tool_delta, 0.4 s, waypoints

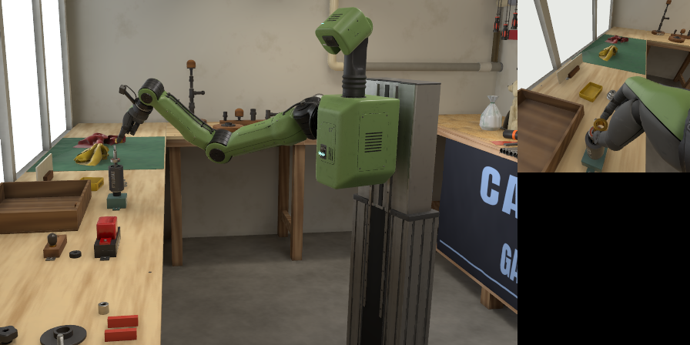R -462 323 1914, -48 87 -9, -18 1 98, 10, tips 16 29 124, 15 65 125, 6 44 66, -10 41 59. Base. Camera 565, 0 22 98, 100 -1 0

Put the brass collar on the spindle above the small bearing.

R493524496497500506490t500504499i500496499m500500500r500500500 B500500500
